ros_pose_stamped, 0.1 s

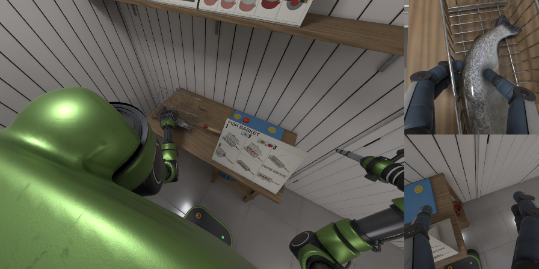R 626 -320 1242, 66 -11 -74, -17 -99 0, 126, tips 0 -75 146, 12 74 147, -12 74 147. L 484 672 939, 2 57 -82, 100 -5 -2, 35, tips 0 28 145, 12 -22 146, -12 -28 146. Base. Camera 91 44 1732, 46 35 -82, 60 -80 0
right_pose: {position: {x: 0.6259, y: -0.3197, z: 1.2422}, orientation: {x: 0.930, y: -0.079, z: 0.357, w: 0.030}}
right_gripper: {position: 0.1261}
right_thumb: {thumb_x: 0.0000, thumb_y: -0.0749, thumb_z: 0.1456}
right_index: {index_x: 0.0115, index_y: 0.0737, index_z: 0.1467}
right_middle: {middle_x: -0.0115, middle_y: 0.0737, middle_z: 0.1467}
left_pose: {position: {x: 0.4843, y: 0.6722, z: 0.9387}, orientation: {x: -0.694, y: -0.655, z: -0.210, w: 0.210}}
left_gripper: {position: 0.0353}
left_thumb: {thumb_x: 0.0000, thumb_y: 0.0278, thumb_z: 0.1450}
left_index: {index_x: 0.0115, index_y: -0.0216, index_z: 0.1458}
left_middle: {middle_x: -0.0115, middle_y: -0.0276, middle_z: 0.1464}
base: {forward: 0.0000, left: 0.0000, turn_left: 0.000}

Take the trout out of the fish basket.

right_pose: {position: {x: 0.6262, y: -0.3199, z: 1.2420}, orientation: {x: 0.930, y: -0.079, z: 0.357, w: 0.030}}
right_thumb: {thumb_x: 0.0000, thumb_y: -0.0748, thumb_z: 0.1456}
right_index: {index_x: 0.0115, index_y: 0.0736, index_z: 0.1468}
right_middle: {middle_x: -0.0115, middle_y: 0.0736, middle_z: 0.1468}
left_pose: {position: {x: 0.4868, y: 0.6722, z: 0.9389}, orientation: {x: -0.685, y: -0.664, z: -0.211, w: 0.213}}
left_gripper: {position: 0.0483}
left_thumb: {thumb_x: 0.0000, thumb_y: 0.0332, thumb_z: 0.1453}
left_index: {index_x: 0.0115, index_y: -0.0336, index_z: 0.1468}
left_middle: {middle_x: -0.0115, middle_y: -0.0317, middle_z: 0.1462}
